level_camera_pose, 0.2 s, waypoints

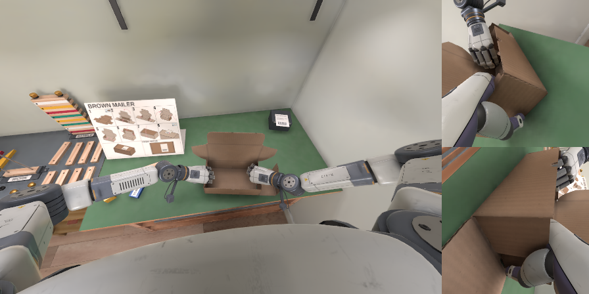R 170 685 329, 2 74 67, -100 -1 3, 1, tips 12 32 125, 21 46 124, 4 51 125, -12 53 121, -26 51 109. L -74 684 290, 18 94 30, -98 16 9, 6, tips 15 -40 123, 21 -61 124, 4 -62 124, -12 -62 121, -27 -65 109. Base. Head -9 54. Camera 704, 0 81 58, 100 0 0
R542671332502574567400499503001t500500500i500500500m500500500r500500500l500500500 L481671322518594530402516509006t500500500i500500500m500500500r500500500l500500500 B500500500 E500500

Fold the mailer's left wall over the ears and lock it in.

R543673332502575566400500503000t504512497i499496499m500499499l499500500 L482673323517594530402515509000t500490496i500503499m500502499r500501500
